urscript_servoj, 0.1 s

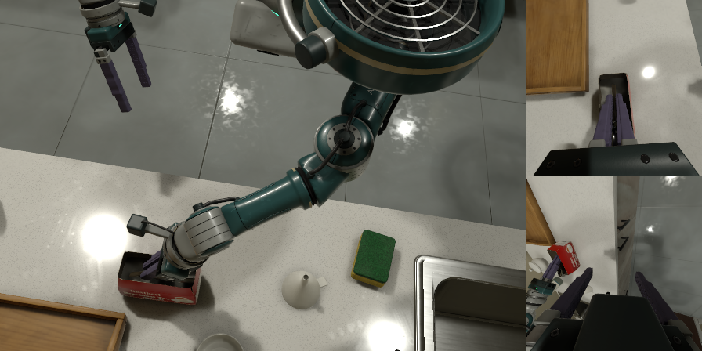R joints 64 34 -55 95 85 -88 102, 372 -66 1084, 2 46 -89, -76 -58 -31, 80. L joints 72 33 -84 46 -80 53 -38, 519 206 981, 35 -33 -88, -69 -73 0, 6. Torso joints 680. Camera 598 542 1854, -35 -37 -86, -80 60 7
servoj([1.1120, 0.6013, -0.9602, 1.6608, 1.4863, -1.5307, 1.7833]) # right
rq_move(0) # right
servoj([1.2552, 0.5706, -1.4692, 0.8003, -1.4007, 0.9177, -0.6622]) # left
rq_move(237) # left
set_torso([0.680])

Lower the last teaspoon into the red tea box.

servoj([1.2170, 0.5578, -1.4549, 0.7756, -1.3921, 0.8661, -0.6907]) # left
rq_move(255) # left
